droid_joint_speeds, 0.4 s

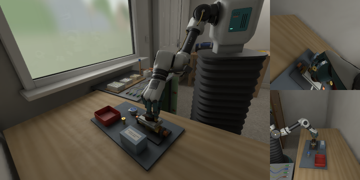R joints 21 21 93 9 -78 18, 539 -388 116, -1 0 -100, 95 -32 -1, 10, tips 16 34 124, 24 58 125, 6 60 125, -10 41 57, -21 41 52. Torso joints 395. Base. Camera 962 -325 412, -87 -30 -40, -29 95 -8

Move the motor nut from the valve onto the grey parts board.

[0.27, 0.41, -0.43, 1.60, -0.13, -2.02, 1.00, 0.000, 0.000, 0.000, 0.000, 0.000, 0.000, 0.000, 0.000, 0.000, -0.002, 0.002, -0.002, 0.000, 0.000, 0.000, 0.000, 0.000, 0.000, 0.000]
